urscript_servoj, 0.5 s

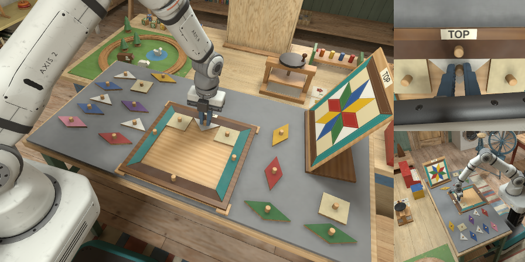R joints 29 47 101 -1 32 -28, 537 -270 42, -1 0 -100, -1 -100 0, 12. Torso joints 542. Camera -98 -437 680, 66 21 -72, 30 -95 1
servoj([0.5125, 0.8262, 1.7546, -0.0094, 0.5648, -0.4954])
rq_move(226)
set_torso([0.542])

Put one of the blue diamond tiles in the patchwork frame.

servoj([0.5025, 0.7815, 1.7654, -0.0094, 0.5992, -0.4945])
rq_move(192)
